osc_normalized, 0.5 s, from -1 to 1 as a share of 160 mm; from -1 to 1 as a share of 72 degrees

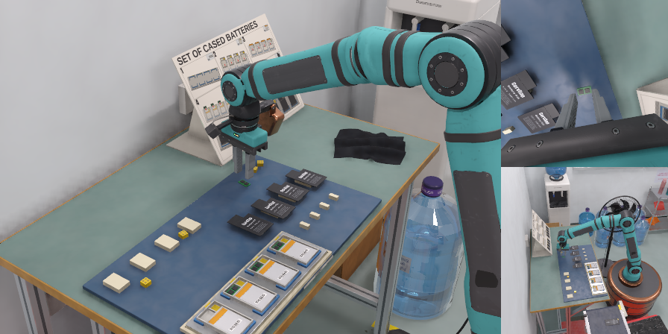R 753 -164 51, 0 1 -100, 98 -20 0, 27. Camera 34 904 863, 47 -71 -53, -84 -55 0

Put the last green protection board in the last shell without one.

[-0.009, 0.000, 0.004, 0.000, 0.000, -0.004, 0.50]
